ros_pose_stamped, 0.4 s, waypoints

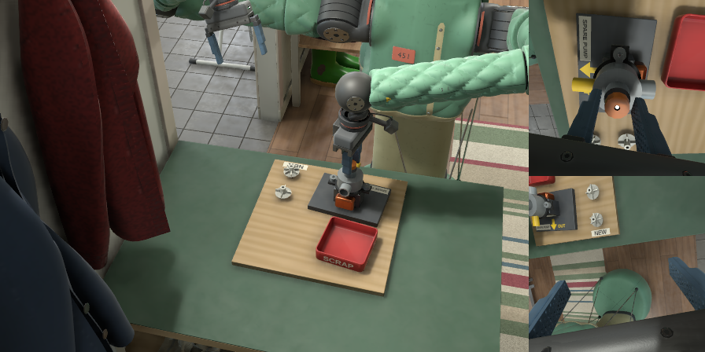R 464 -436 1112, 26 32 -91, 7 -95 -31, 110. L 649 -122 968, 0 0 -100, 96 -29 0, 35. Base. Camera 1817 28 2052, -69 -22 -69, -26 97 -5
right_pose: {position: {x: 0.4640, y: -0.4363, z: 1.1120}, orientation: {x: -0.977, y: -0.011, z: -0.137, w: 0.161}}
right_gripper: {position: 0.1100}
left_pose: {position: {x: 0.6491, y: -0.1222, z: 0.9680}, orientation: {x: 0.802, y: 0.597, z: -0.002, w: 0.001}}
left_gripper: {position: 0.0347}
base: {forward: 0.0000, left: 0.0000, turn_left: 0.000}

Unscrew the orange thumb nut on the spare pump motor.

right_pose: {position: {x: 0.4640, y: -0.4364, z: 1.1120}, orientation: {x: -0.977, y: -0.011, z: -0.137, w: 0.161}}
left_pose: {position: {x: 0.6494, y: -0.1227, z: 0.9712}, orientation: {x: 0.917, y: 0.399, z: -0.002, w: -0.001}}
